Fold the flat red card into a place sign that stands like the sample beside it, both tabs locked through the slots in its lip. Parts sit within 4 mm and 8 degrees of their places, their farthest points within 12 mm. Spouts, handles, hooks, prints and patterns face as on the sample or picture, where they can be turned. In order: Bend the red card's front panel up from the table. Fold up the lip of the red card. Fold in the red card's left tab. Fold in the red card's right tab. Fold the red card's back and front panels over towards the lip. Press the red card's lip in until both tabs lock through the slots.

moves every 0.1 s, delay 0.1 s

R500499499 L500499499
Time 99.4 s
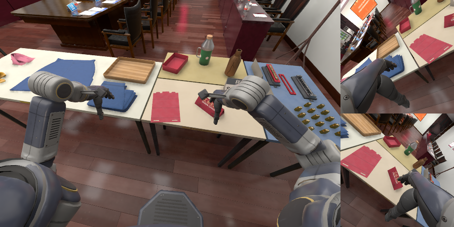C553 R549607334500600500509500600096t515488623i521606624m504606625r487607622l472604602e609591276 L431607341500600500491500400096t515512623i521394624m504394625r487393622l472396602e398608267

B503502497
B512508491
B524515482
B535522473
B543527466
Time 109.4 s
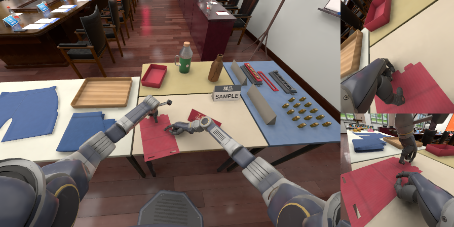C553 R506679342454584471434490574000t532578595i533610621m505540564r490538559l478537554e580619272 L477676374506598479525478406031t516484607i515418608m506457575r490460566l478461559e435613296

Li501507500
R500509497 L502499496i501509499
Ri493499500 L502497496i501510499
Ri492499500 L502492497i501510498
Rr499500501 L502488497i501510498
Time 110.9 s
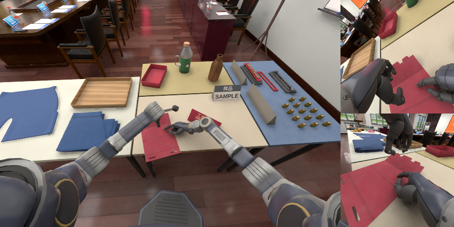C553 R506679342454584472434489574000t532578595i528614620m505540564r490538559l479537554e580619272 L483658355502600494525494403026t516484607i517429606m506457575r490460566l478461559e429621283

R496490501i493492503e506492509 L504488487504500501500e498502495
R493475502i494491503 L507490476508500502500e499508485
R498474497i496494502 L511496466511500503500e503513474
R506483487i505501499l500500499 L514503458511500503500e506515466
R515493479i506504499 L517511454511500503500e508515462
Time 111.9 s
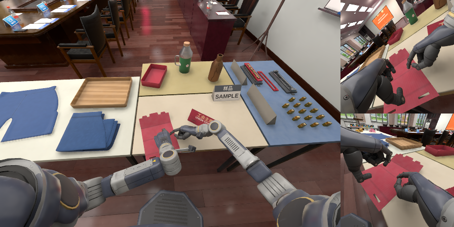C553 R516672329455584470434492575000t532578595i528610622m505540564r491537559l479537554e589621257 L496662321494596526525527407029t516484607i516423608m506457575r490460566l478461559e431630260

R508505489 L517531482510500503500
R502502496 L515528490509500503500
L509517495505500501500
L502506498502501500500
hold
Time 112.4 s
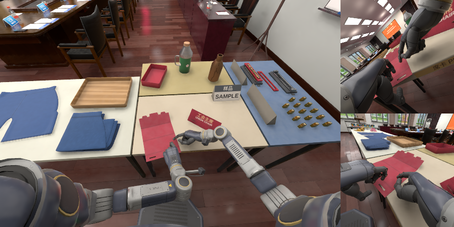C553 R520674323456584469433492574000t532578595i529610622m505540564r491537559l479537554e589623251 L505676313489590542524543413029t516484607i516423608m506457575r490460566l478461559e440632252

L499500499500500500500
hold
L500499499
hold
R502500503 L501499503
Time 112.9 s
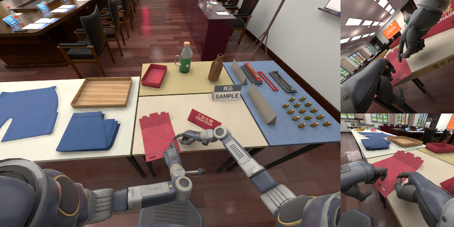C553 R520674323456584469433492574000t532578595i529610622m505540564r491537559l479537554e589623251 L505676313489590542523544413029t516484607i516423608m506457575r490460566l478461559e440632253

R503501506500499500500 L502500506500499500500
R502509503 L501505508
R501518500 L498509510
R501517498 L495507513
R501511498i499499500 L494502515
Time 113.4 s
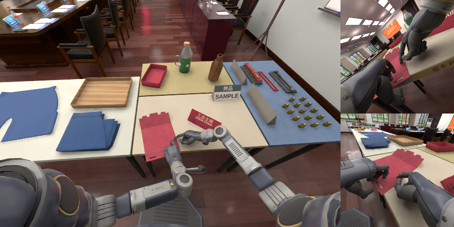C553 R521678325456584468433492574000t532578595i530611621m505540564r491538559l479537554e588623253 L505678317489590542524544413029t516484607i516423608m506457575r490460566l478461559e443633247

R501510497l499500500 L496497511
Ri497497501 L499494505499500499500
Ri496496502r499500500 L500492501496500496500
Ri495495502l500500501 L500490501493500492500
Rr500501499 L499487503490501490500t500499499
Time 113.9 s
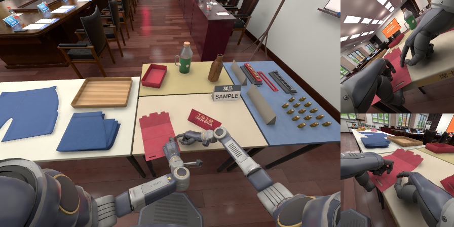C553 R521679326455585471433490573000t532578595i532613620m505540564r490537559l478537554e588623253 L504677322491591540525541412029t516484607i516423608m506457575r490460566l478461559e442633249

Ri494494502 L497486506489501490500
L497486509490501492500
Ri493493503 L497489511490501494500
Ri493493503 L496493514490501495500e507502491
Ri493493503 L495497515490501497500t501499498
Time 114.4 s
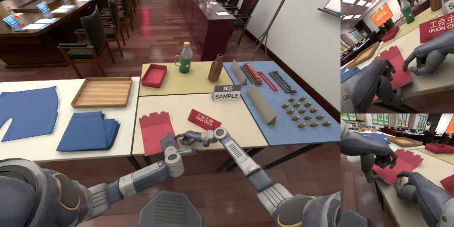C553 R521679326455584471433489573000t532578595i531614619m505540564r490538559l478537554e588624252 L504671325506597522528520406029t516484607i516423608m506457575r490460566l478461559e436632255

Ri494491504 L495502515490502498500
Rr500499500 L496507514491502497500
Ri496489504l500501501 L496509514492501497500
Ri496488504 L497511511494500498500t499500499
Ri496487505 L498509507
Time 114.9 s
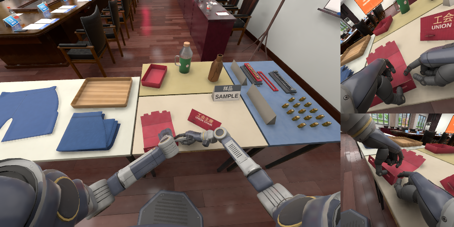C553 R521679326455585472433489573000t532578595i528615619m505540564r490537559l478537554e588624252 L502673332512599504526501403028t517483606i516423608m506457575r490460566l478461559e437631260

Ri496487505 L498506504499500500500
Ri496486505r501500500 L497498500500500502500
Ri496485505 L495489497501500503500t499501500
Ri496484505 L490480498500500506500
Ri496483505l499500501 L485476500499499508500
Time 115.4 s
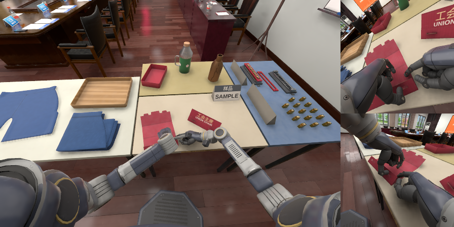C553 R521679326454584472433489574000t532578595i529614620m505540564r490537559l479538554e587624252 L501673333511599502526499403028t516483606i516423608m506457575r490460566l478461559e437631261

Ri495482506r500501499 L489484500499500505500t499501500
Ri495482505 L496494500499500502500t500501500
Ri495481505
Ri495481505l500499501
Ri494481505r499500501
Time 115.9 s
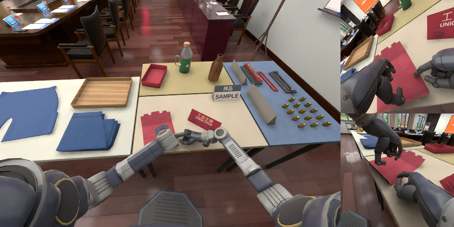C553 R521679326454584472434488574000t532578595i530612620m505540564r491538558l478538554e587624252 L496666333503600501527500404029t515484607i516423608m506457575r490460566l478461559e436630264

hold
Ri494481505l500500501 Lt500501501i500498501
Ri494480505 L497496501499506501500t500507509i499490513
L494489504499513504500t499509513i499492513
Ri493480506l500501500 L491486508498517506500e487494511
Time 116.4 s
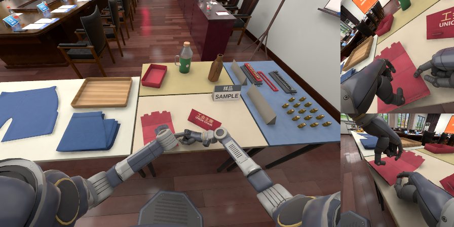C553 R521679326453584472434488574000t532578595i530611620m505540564r490538559l478537555e587624252 L496666333502600500523500403033t516486610i516419613m506457575r490460566l478461559e436630264

L490486511498519506500i500498502e484492515
Ri493479506 L489486515498519505500
Ri493480505 L489487517498518505500
Rr501500500 L487487520498518506500t500501500
L485488523498518506500
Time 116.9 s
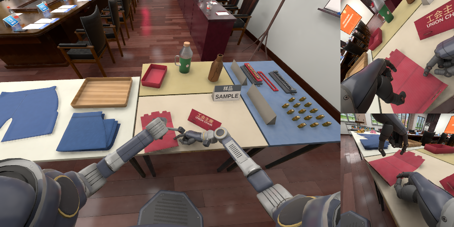C553 R521679326453584472434488574000t532578595i530611621m505540564r490538559l478538555e587624252 L490658340491600498489497401043t515493620i515413621m506457575r490460566l478461559e428626272

Rr500499500 L485490527498518506500
L485492529498518505500e483479525
Rl499500500 L485494530498518505500
L484496532499518506500
L486499532499519506500
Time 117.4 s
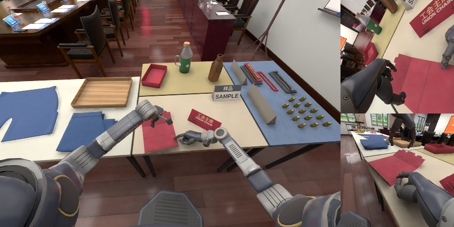C553 R521679326453584472434488574000t532578595i530611621m505540564r490537559l478538555e587624252 L481653355479598499457490410044t515493620i515412621m506457575r490460566l478461559e420615285

Ri492481504 L486501532498519505500
L487504530498518505500
Ri492480504r500501500 L488506528499518505500
L491509525499518506500
L492512522499518506500
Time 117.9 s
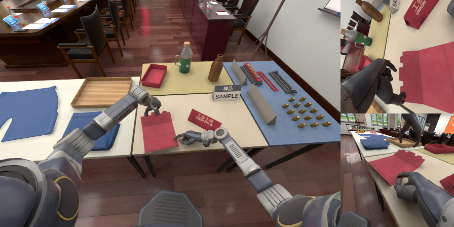C553 R521679326453584472434488574000t532578595i529611621m505540564r490537559l478538554e587624251 L474655372470595505430481431044t515493620i515412621m506457575r490460566l478461559e418605296

Ri492479505l501499500 L494514518499519505500
L495515513499519505500
L497517507498519506500
L499517502498518506500e509494509
L502506493501510507500
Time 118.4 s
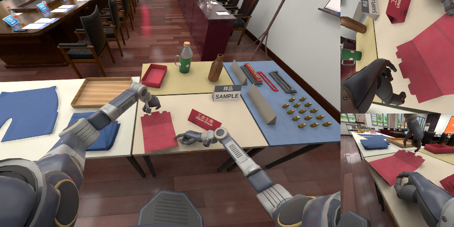C553 R521679326453583472434488574000t532578595i529610621m505540564r490538559l479537554e587624251 L470663381463592514413471460044t515493620i515412621m506457575r490460566l478461559e423600303

Rl500501500 L505491483505499507500
Ri492479505 L505485479507493504500
L504488481507493499500
Rl499500500 L503491483507494497500
R501510496 L503493484507494496500
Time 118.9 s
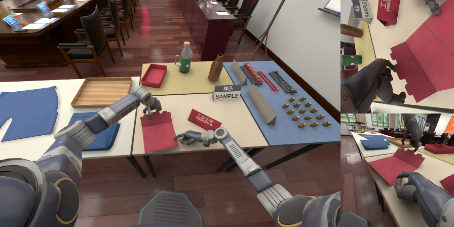C553 R521679326453583472434488574000t532578595i529610621m505540564r490538559l479538554e587624251 L471660375456587522415468458044t515493620i514412621m506457575r490460566l478461559e418601299

L503495487507497495500
L501497491507502495500
L500499494506505495500i502500501
Rl501500500 L500500495506505494500
L499501497505506494500
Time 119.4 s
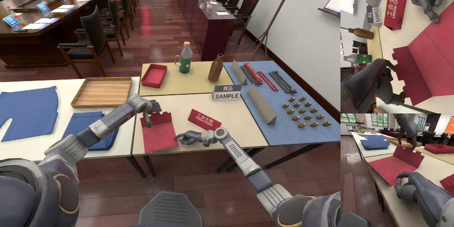C553 R521679326453583472434488574000t532578595i529610621m505540564r490538559l478538554e587624252 L472657369464588532414482453044t515493620i515412621m506457575r490460566l478461559e412607289

Rr500499500 L499502499503508494500i501501500
L498502501502508495500
L498503502502508495500e491495497
L498503501502508495500t499501501
Rr500501500 L498503500502508494500
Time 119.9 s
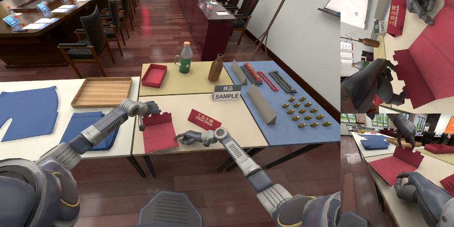C553 R521679326453583472434487574000t532578595i529610621m505540564r490537559l479538554e587624252 L472658370479588542407495464044t515494620i515413622m506457575r490460566l478461559e408608283

Rl500500501 L498503500502508493500
L498503500502507493500t499500500
Ri492480505 L499503499502501493500t501500500
L500503497502494493500t499500500
L501502495500491493500
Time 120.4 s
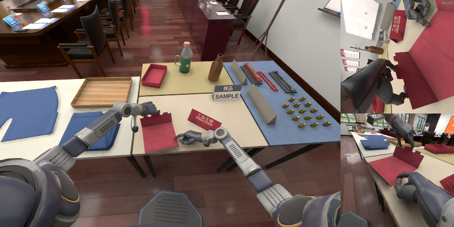C553 R521679326453583472434487574000t532578595i529610621m505540564r490538559l479538555e587624252 L472659370494588547404508474045t513494621i515412622m506457575r490460566l478461559e405609279

Rl499500500 L502501493498491494500
L502501495497494497500t502499500
Ri491480504 Lt503499500i500501500
L501500499500500500500t504499500i499500500
Lt505499500
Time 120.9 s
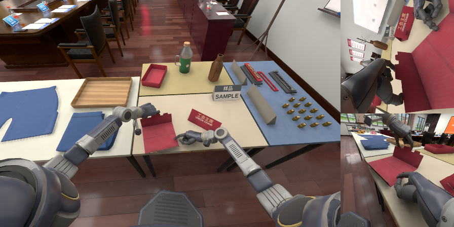C553 R521679326452583472434487574000t532578595i529610622m505540564r490538559l478538555e587624252 L472660368496590544409515462044t510494621i516413622m506457575r490460566l478461559e407613274

Rl501500500
hold
Ri492481504
hold
Lt502499500
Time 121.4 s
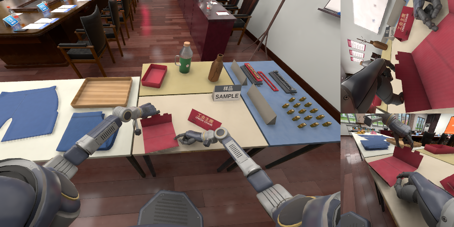C553 R521679326452583472434487574000t532578595i529609622m505540564r490538559l478538555e587624252 L472660368496589545409515462043t512493621i515413622m506457575r490460566l478461559e407613274

hold
Lt501499499
hold
Ri492482504 Lt500500499
hold
Lt501499500
Rl500500499 Lt501499500
